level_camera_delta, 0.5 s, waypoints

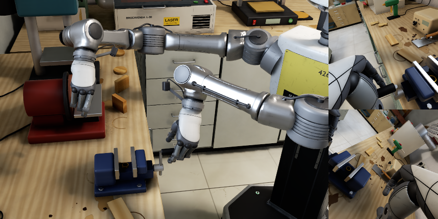R -230 608 898, -20 98 -7, 14 -5 -99, 15, tips 16 29 122, 18 73 124, 7 46 80, -11 43 71. L 26 704 823, -39 91 11, -15 -18 97, 53, tips 9 10 133, 16 -71 136, 7 -47 80, -11 -44 72. Camera 1645, 1 55 83, 100 -1 0

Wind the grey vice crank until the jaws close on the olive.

R500500500500500500499t500500500i500500500m500500500r500500499 L500500500500500500494t500500501i501512500m500500501r500500501
